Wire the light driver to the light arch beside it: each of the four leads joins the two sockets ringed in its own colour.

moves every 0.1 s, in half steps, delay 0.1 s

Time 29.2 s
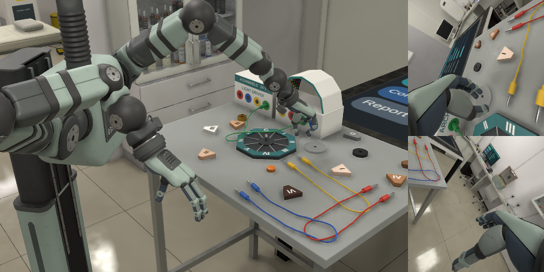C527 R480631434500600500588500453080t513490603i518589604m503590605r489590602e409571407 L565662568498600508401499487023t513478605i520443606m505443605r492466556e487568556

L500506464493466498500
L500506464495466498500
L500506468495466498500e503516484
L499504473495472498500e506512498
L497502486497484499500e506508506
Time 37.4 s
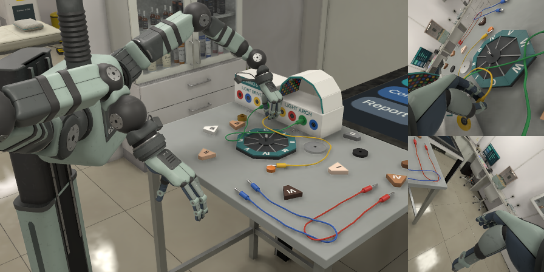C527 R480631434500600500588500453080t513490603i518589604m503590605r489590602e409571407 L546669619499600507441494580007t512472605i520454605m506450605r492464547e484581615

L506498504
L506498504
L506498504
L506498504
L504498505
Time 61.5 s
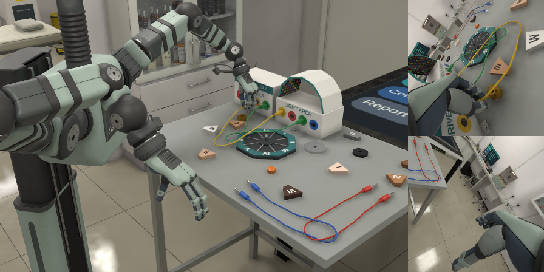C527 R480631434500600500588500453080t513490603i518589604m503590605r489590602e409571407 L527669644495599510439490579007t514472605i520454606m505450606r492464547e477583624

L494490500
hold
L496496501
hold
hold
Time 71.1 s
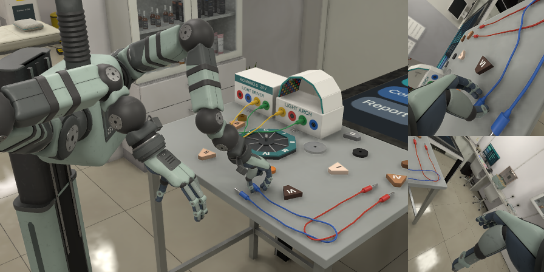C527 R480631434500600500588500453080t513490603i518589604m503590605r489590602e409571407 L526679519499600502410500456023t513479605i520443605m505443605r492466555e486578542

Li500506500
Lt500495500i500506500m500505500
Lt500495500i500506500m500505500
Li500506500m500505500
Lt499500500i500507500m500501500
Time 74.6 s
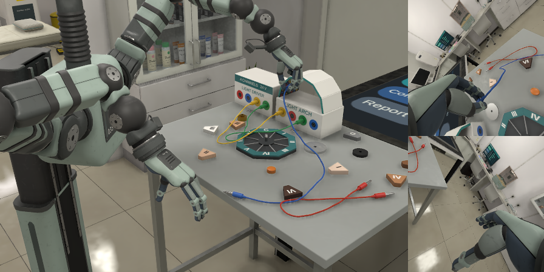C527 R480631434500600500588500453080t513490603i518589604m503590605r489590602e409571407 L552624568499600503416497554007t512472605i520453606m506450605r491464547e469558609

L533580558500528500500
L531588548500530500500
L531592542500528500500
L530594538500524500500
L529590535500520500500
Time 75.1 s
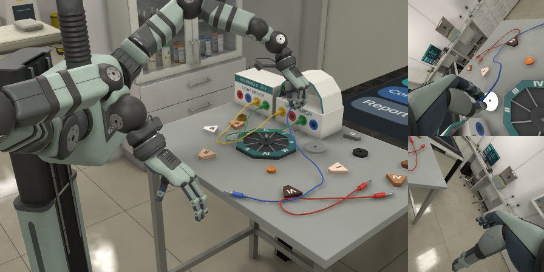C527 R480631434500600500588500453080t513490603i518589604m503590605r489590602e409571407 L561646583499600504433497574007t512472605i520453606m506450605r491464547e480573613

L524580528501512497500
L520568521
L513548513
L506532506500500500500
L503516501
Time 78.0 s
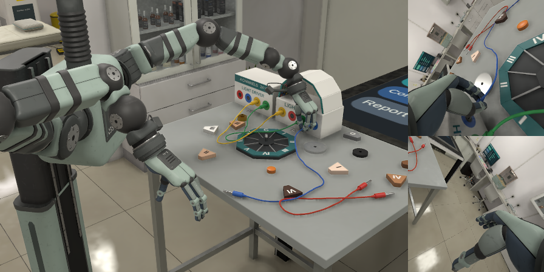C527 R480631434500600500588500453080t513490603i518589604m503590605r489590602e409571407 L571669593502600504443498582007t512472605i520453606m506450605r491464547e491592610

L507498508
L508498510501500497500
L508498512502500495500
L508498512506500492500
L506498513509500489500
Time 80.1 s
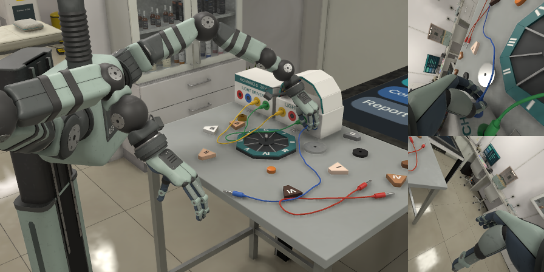C527 R480631435500600500588500453080t513490603i518589604m503590605r489590602e409571407 L574669596519596518442496581012t513473604i520449605m506446605r492466552e489587611

L467466467498486501500t500503500i499498500m499499500r500501503
L465478459499472503500
L465484453497464503500m500501500
L465488453497464503500
L465490453496464501500
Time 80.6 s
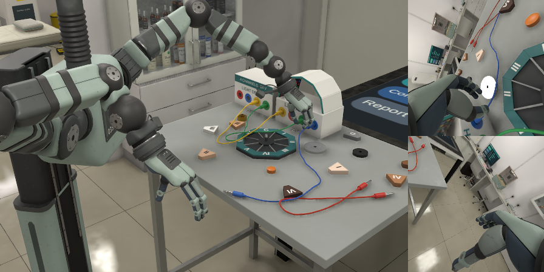C527 R480631434500600500588500453080t513490603i518589604m503590605r489590602e409571407 L566662586515597520428497570024t513479604i520442605m505443605r491467556e484576610

L465490453496464501500
L463490454496464501500
L465492453496464501500
L465494453496462501500e507484464
L464492451494462502500
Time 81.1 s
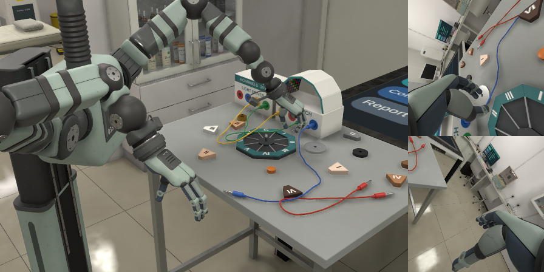C527 R480631434500600500588500453080t513490603i518589604m503590605r489590602e409571407 L557660574507598520409498542024t513479604i520443605m505443605r491467556e483569604

L465492453494464502500
L465492453496464499500
L463492454496462499500
L463494454496462499500
L465496453496464499500
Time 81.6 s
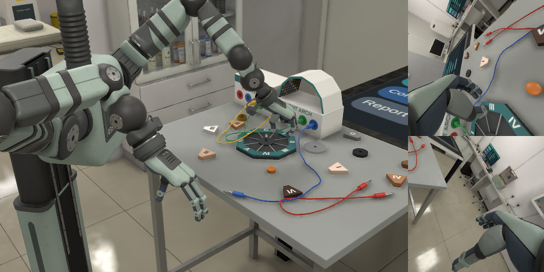C527 R480631434500600500588500453080t513490603i518589604m503590605r489590602e409571407 L547658561500599517400498509024t513479604i520443605m505443605r491467556e485564591

L463496454496464499500
L463496454496462499500
L463496454495462498500
L465498455495464498500
L464498455495464498500
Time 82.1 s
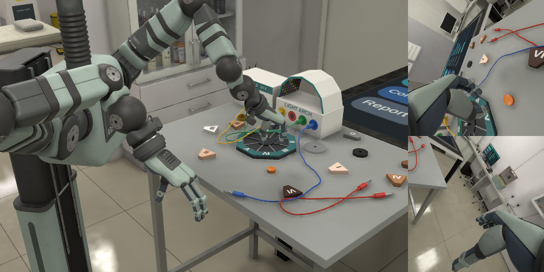C527 R480631434500600500588500453080t513490603i518589604m503590605r489590602e409571407 L538657548496599512403499475024t513479604i520443605m505443605r491467556e485562573

L463500454495462498500
L463500454495462498500
L463500454495464498500e485508433
L464500455497464497500e481506433
L464498455497464497500
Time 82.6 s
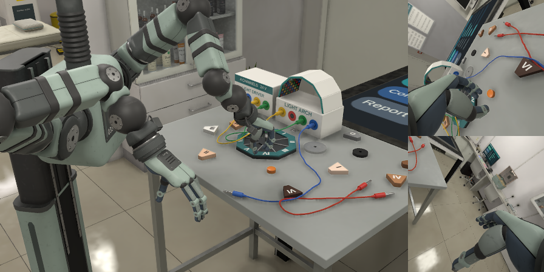C527 R480631434500600500588500453080t513490603i518589604m503590605r489590602e409571407 L528657535495600506417499444024t513479604i520443605m505443605r491467556e483564556

L464500455497462497500
L464502455497464497500e482518441
L464500455497464497500e480520443
L464498455497464497500e492532452
L472500469499474498500e500532470
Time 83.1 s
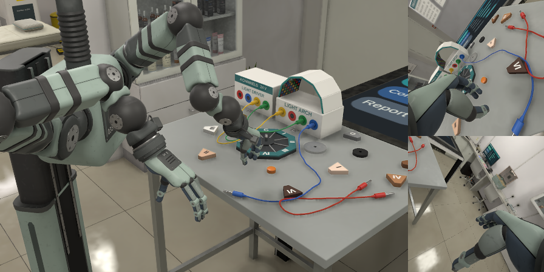C527 R480631434500600500588500453080t513490603i518589604m503590605r489590602e409571407 L519658522496600502441500419024t513479604i520443605m505443605r491467556e479568540

L485500488
L496500501500498500500
L499498504
hold
hold
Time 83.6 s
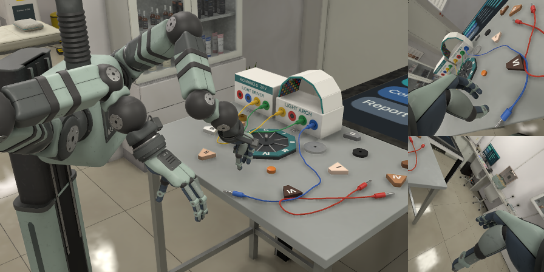C527 R480631434500600500588500453080t513490603i518589604m503590605r489590602e409571407 L515658517497600502451500413024t513479604i520443605m505443605r491467556e479572536

hold
hold
L499500504
hold
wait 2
L490514497
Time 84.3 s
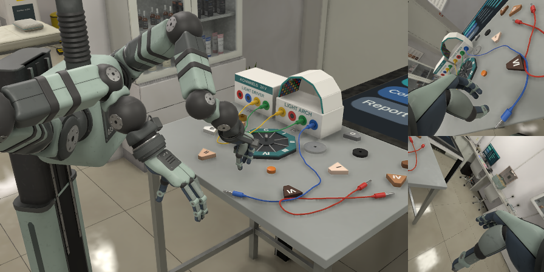C527 R480631434500600500588500453080t513490603i518589604m503590605r489590602e409571407 L516658518497600502451500413024t513479604i520443605m505443605r491467556e479572536

L484530491497500499500e511524490
L480542486e514536487
L482548485e514542485
L490552489e513546483
L500552494499500498500e515548488
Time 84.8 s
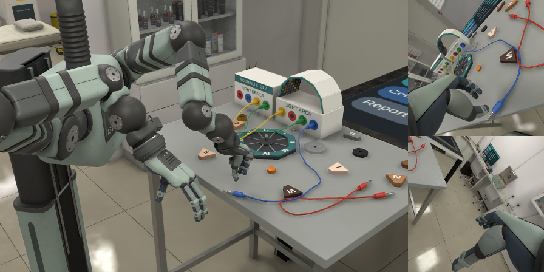C527 R480631434500600500588500453080t513490603i518589604m503590605r489590602e409571407 L512666514497600501451499413024t513479604i520443605m505443605r491467556e481578534

L507546496
L511536496
L510524499
L504516501
L503508501
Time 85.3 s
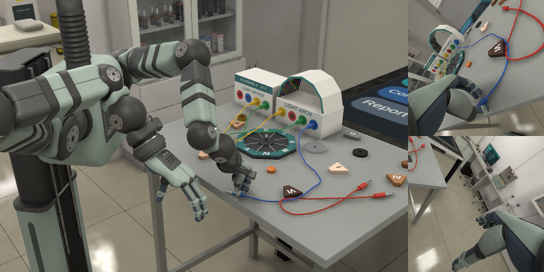C527 R480631434500600500588500453080t513490603i518589604m503590605r489590602e409571407 L514677512498600501451499413024t513479604i520443605m505443605r491467556e484588531

L500504500
hold
hold
Lt500499500i500502500m500502500
Lt500495500i500505500m500505500
Lm500505500
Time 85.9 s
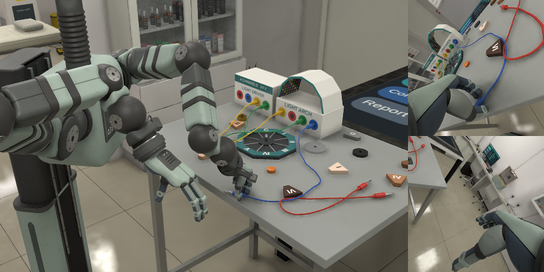C527 R480631434500600500588500453080t513490603i518589604m503590605r489590602e409571407 L515679512498600501451500413023t513479604i520443605m505444605r491467556e484589530

Li500506500m500505500
Lt500496500i500506500m500505500
Lt500496500i500506500m500505500
L499500503t500496500i500506500m500505500
Lt500501500i500506500m500500499
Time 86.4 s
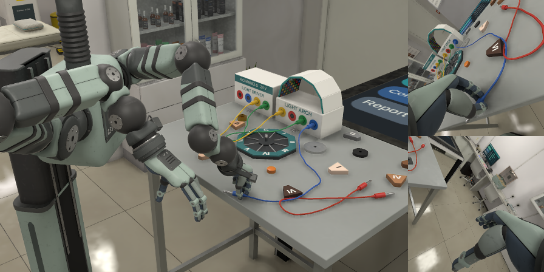C527 R480631434500600500588500453080t513490603i518589604m503590605r489590602e409571407 L515679512498600501451500413010t513473605i520451606m506450606r491467556e484589530

Li500507499
Lt500494498i500502498m500503498r500500499
Lt501487497i499503498m499506498r500500498
Lt502484495i499503498m499507498r500500497
Lt501487496i498505498
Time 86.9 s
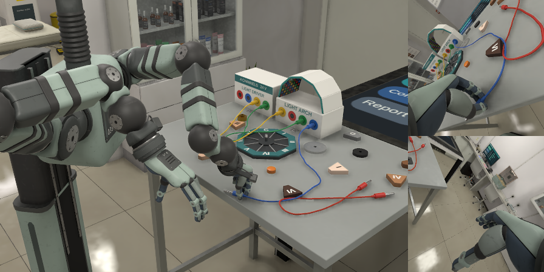C527 R480631434500600500588500453080t513490603i518589604m503590605r489590602e409571407 L515679512498600500451499413008t513473605i520454605m505451605r491467554e484589530

Lr500500498
Lr500500498
Lr500500498
hold
Lr500500498
L499496503
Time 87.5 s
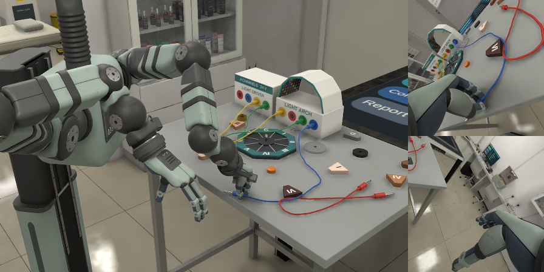C527 R480631434500600500588500453080t513490603i518589604m503590605r489590602e409571407 L515679512498600500451499413007t513473604i519454605m505451605r491467551e484589530

L498482501500502500500
L502462499498506501500r500499498e498478507
L513442500498514501500e495460516
L527428504498520501500e489446518
L539416503498524501500e481436519
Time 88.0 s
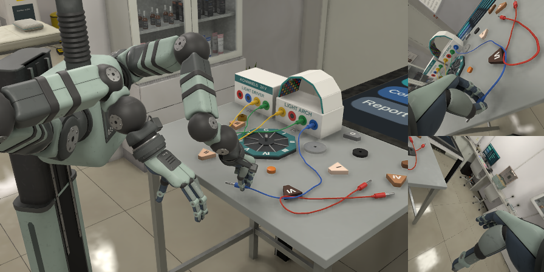C527 R480631434500600500588500453080t513490603i518589604m503590605r489590602e409571407 L517670512497600500445499417007t513473604i519454605m505451605r491466548e483584533

L548408505498526501500r500499499e476434521
L553406505498528501500e474438524
L553406507498530501500e474446524
L556406508498530501500e479454524
L554406509498530501500
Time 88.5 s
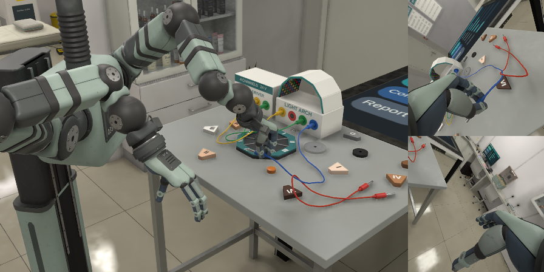C527 R480632434500600500588500453080t513490603i518589604m503590605r489590602e409571407 L531646512496600499425497434007t513473604i519454605m505451605r491465547e477567539

L554408515498530501500
L551412525498528501500
L545418544499528503500e501472551
L537426565499530503500
L526444586498530501500
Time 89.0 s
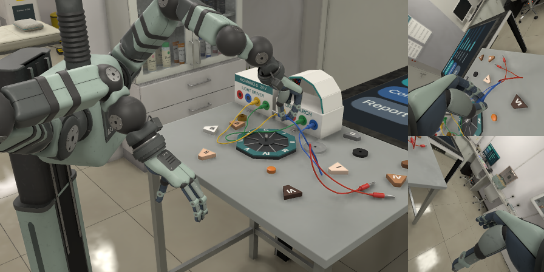C527 R480631434500600500588500453080t513490603i518589604m503590605r489590602e409571407 L544622519495600499410495456007t513473604i519454605m505451605r491465547e474557549

L511464600500528500500
L499482606501528502500
L491494609499530503500
L487502608499530503500
L485506609499528503500
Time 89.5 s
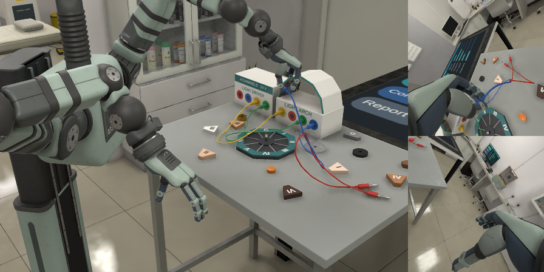C527 R480631434500600500588500453080t513490603i518589604m503590605r489590602e409571407 L546616546493600500402493483007t513473604i519454605m505451605r491465547e471548577

L484508607499528503500
L484508607501530502500
L483508610501530502500e469526602
L482508608501528502500e467534594
L480512606501528502500e464536584
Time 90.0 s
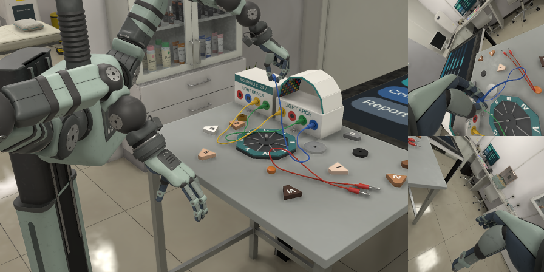C527 R480631434500600500588500453080t513490603i518589604m503590605r489590602e409571407 L542618575492600502401492509007t513473604i519454605m505451605r491465547e462551606

L476516603501530502500e462536574
L474518604501530502500e468546574
L474520602501530502500e480576583
L471524601501530502500e491600584
L469530600501530504500e494604570
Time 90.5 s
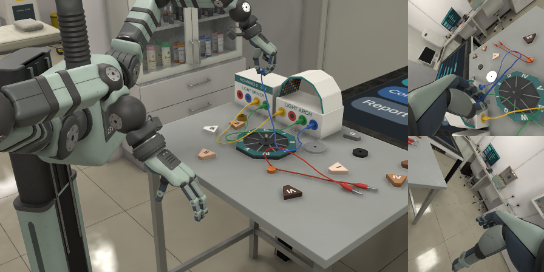C527 R480631434500600500588500453080t513490603i518589604m503590605r489590602e409571407 L536623603492600504407491536007t513473604i519454605m505451605r491465547e453565629

L466532598503530503500e494590551
L465534595503530501500e493572534
L462536593503530501500e495556523
L464536591503530501500
L464542591503530501500
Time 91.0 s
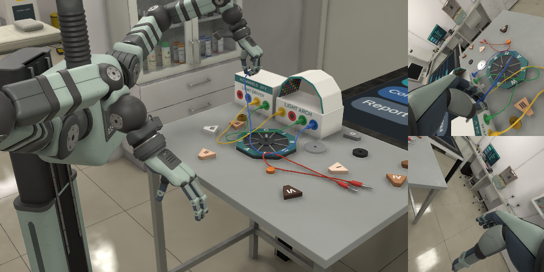C527 R480631434500600500588500453080t513490603i518589604m503590605r489590602e409571407 L527632629492599507420489559007t513473604i519454605m505451605r491465547e451588642

L465546588503530501500
L467556581503530501500
L472568571503528501500
L480582547503522501500
L486592528502514499500
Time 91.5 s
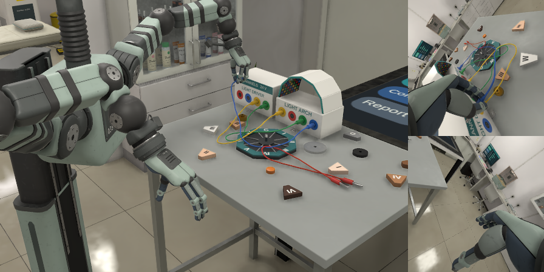C527 R480631434500600500588500453080t513490603i518589604m503590605r489590602e409571407 L519648651493599510438488578007t513473604i519454605m505451605r491465547e453591642

L492586513502506499500
L496570508
L501550502
L500532500
L499514498
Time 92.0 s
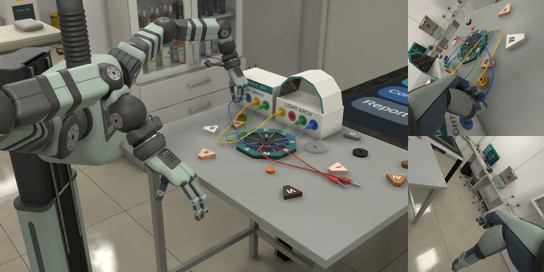C527 R480631435500600500588500453080t513490603i518589604m503590605r489590602e409571407 L519668654493599511442487580007t513473604i519454605m505451605r491465547e455598643

L499504498
hold
L497498499
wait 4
L496496495
hold
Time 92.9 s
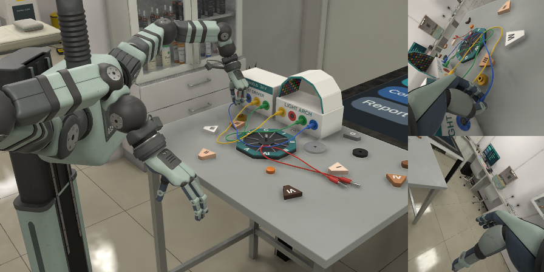C527 R480631434500600500588500453080t513490603i518589604m503590605r489590602e409571407 L519669654493599511442487580007t513473604i519454605m505451605r491465547e455599644

hold
hold
L499498498501504496500
L500496500503510490500
L503496501505510490500
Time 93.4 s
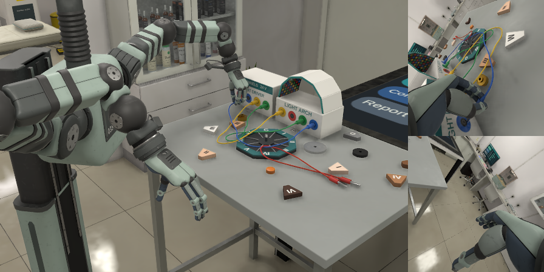C527 R480631434500600500588500453080t513490603i518589604m503590605r489590602e409571407 L519669654495599511442488581007t513473604i519454605m505451605r491465547e454599644

L503498501504506494500
L503498503501504497500
L504496505
L506496504
L505498502
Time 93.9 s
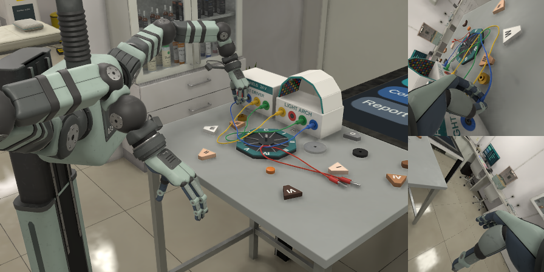C527 R480631434500600500588500453080t513490603i518589604m503590605r489590602e409571407 L521669655500599514447489584007t513473604i519454605m505451605r491465547e454599644

L503498503
hold
hold
L497498497502500499500
hold
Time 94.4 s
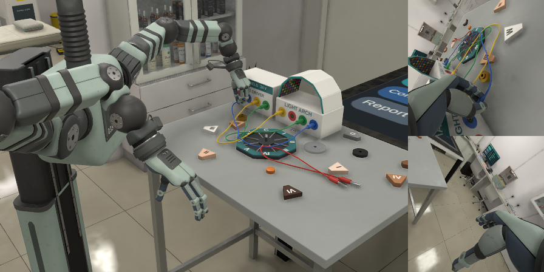C527 R480631434500600500588500453080t513490603i518589604m503590605r489590602e409571407 L522669656500599513447489584007t513473604i519454605m505452605r491465547e456598643

hold
hold
L501496502t502482494i499508497m500509496r500499500
L504496505t502478491i498511495m500511494
L506496506t502477491
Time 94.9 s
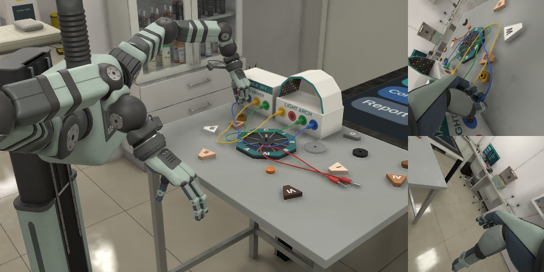C527 R480631434500600500588500453080t513490603i518589604m503590605r489590602e409571407 L522669656500599514446488584007t513473604i519454605m505452605r491464547e456598643

L507498508501500497500
L508498510502500495500
L508498510506502492500
L508498510509502489500
L508498512509502489500
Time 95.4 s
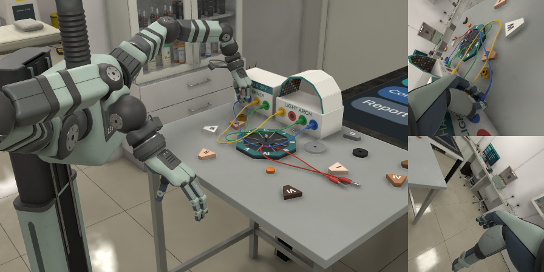C527 R480631434500600500588500453080t513490603i518589604m503590605r489590602e409571407 L524669658503599516447488584006t514472604i519454605m506451605r491464547e457598642

L511498513509502489500
L513498513510502486500
L513500513509500489500
L513500513508500491500
L512498511506500492500
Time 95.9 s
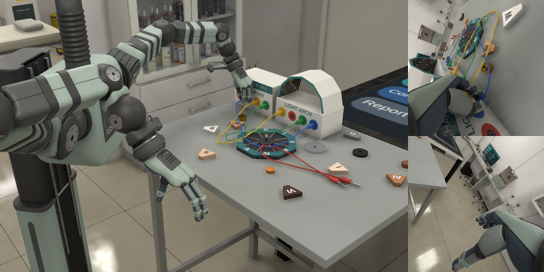C527 R480631434500600500588500453080t513490603i518589604m503590605r489590602e409571407 L526669660512597522447487584006t515471604i520453605m506451605r491464547e453601644

hold
L510498511
hold
L510498511503500497500
L504498505t499489497i499507498m499507498
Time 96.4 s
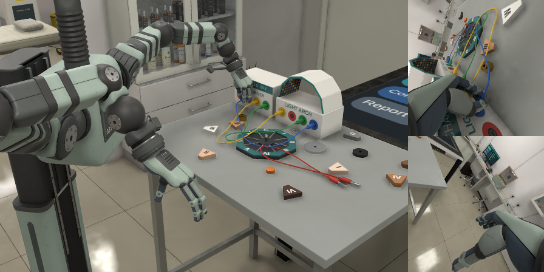C527 R479631434500600500588500453080t513490603i518589604m503590605r489590602e409571407 L526669660514596524447487584006t516470604i520452606m506450605r491464547e452602645

L494500496t499500500i500501500m500501500
L490498491t500501500i500499500m500499500
L488498489
L485486486t501500499i500498499m500499499
L481468477i500498500m500499500
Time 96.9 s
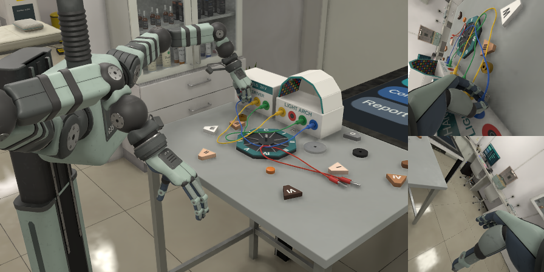C527 R480631435500600500588500453080t513490603i518589604m503590605r489590602e409571407 L525669659515596525446487583010t515473605i521452606m506449606r491464547e449607646

L482458460498506501500t500504500i500494500m500495500r500501501e489518504
L491460436496518501500t498506500i500492500m500494500r500501504e494492502
L501466417497530503500m499495500r500502505e508470497
L510468408495534504500t497503500i499496500r500502506
L512476407495536504500m499499500r500501504
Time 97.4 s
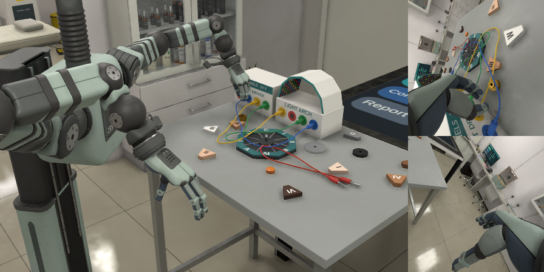C527 R480631435500600500588500453080t513490603i518589604m503590605r489590602e409571407 L523660646518596522457488590020t515477604i521444605m506444605r491465550e448609647

L514478406495536504500r500500503
L514482406495536504500r500500502
L514484406495536504500
L514488404495536504500
L514490404497534503500
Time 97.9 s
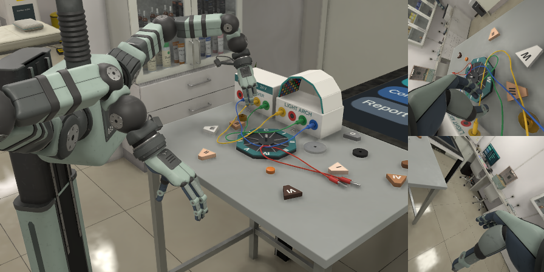C527 R480631434500600500588500453080t513490603i518589604m503590605r489590602e409571407 L528655620519597512490490599023t513478604i520443605m505443605r492466555e456595642

L515494404498536505500e556468460
L515496404498536505500
L515498404498536505500
L514496404498536505500
L514498406498534505500
